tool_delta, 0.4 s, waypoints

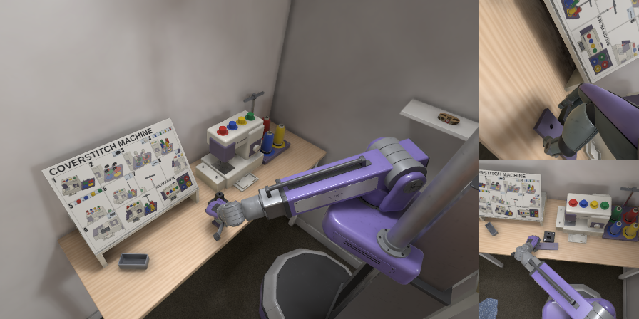R -15 877 610, 21 94 27, -78 0 62, 36, tips 15 10 122, 15 85 123, 6 37 87, -9 31 79, -18 32 70. Base. Camera 921, 6 66 75, 100 -8 0

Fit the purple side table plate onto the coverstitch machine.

R505500520500499500501t500500500i500500500m500500500r500499499l500500501 B500500500
